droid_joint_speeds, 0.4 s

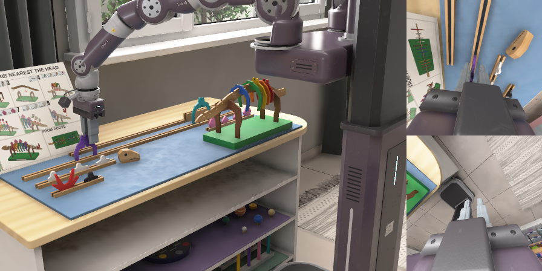R joints 71 -10 52 109 0 28 -43, 145 -439 1009, 0 0 -100, -47 -88 0, 16. L joints 30 80 12 42 1 45 -122, 531 460 811, 3 0 -100, -100 1 -3, 20. Torso joints 780. Base. Camera -695 1237 1280, 66 -68 -31, -72 -69 -2

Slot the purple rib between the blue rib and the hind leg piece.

[0.00, 0.00, 0.00, 0.00, 0.00, 0.00, 0.00, 0.82, 0.00, 0.01, -0.01, -0.01, 0.00, 0.01, 0.00, 1.00, 0.000, 0.000, 0.000, 0.000]
